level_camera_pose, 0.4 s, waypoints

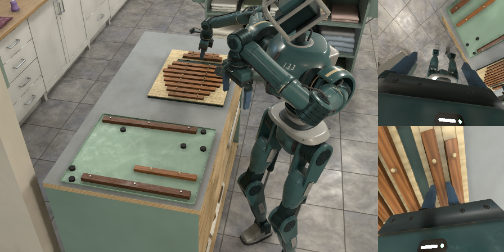R 59 1257 2178, -14 98 14, 23 -11 97, 25. L 146 850 1202, 0 100 0, -49 0 87, 110. Base. Camera 1297, -1 63 78, 100 1 0
R515814795486598514523489597025 L536713551500600500451500587110 B500500500

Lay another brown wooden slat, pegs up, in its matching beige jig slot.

R513815795486598516523488596000
